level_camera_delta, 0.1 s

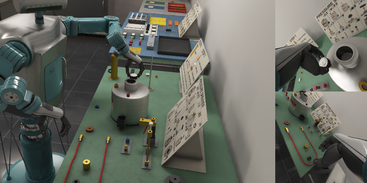R -257 631 814, 0 100 0, 94 0 34, 40, tips 15 19 124, 21 74 125, 4 74 125. L 22 655 1388, 0 100 1, -99 0 -12, 36, tips 15 -20 124, 23 -71 126, 6 -71 126. Base. Camera 868, 3 48 88, 100 -6 0

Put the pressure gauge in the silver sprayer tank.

R500500500500500500499t500500500i500500500m500500500 L500501500500553500485t500487498i500505499m500506498 B500500500
